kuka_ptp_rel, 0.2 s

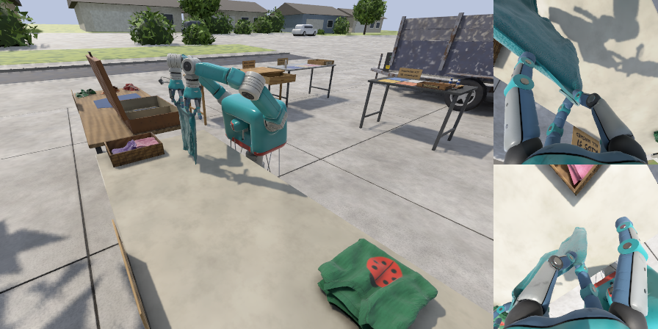R joints 140 46 -99 78 -48 93 57, 464 -97 312, 10 1 -99, -99 1 -10, 0, tips 0 -6 125, 76 0 122, 0 4 127, -76 0 121. L joints 134 49 -89 80 -55 97 -122, 466 117 307, 9 -1 -100, -100 2 -9, 0, tips 0 2 124, 76 0 122, 0 -11 125, -83 0 119. Torso joints 298. Base. Camera 892 1174 640, -50 -72 -49, -82 58 -1

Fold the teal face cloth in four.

R: PTP_REL {A1 -0.82, A2 -2.09, A3 0.46, A4 -1.79, A5 1.44, A6 0.74, A7 0.34}
L: PTP_REL {A1 -0.90, A2 1.02, A3 0.07, A4 0.63, A5 0.74, A6 0.76, A7 -0.46}
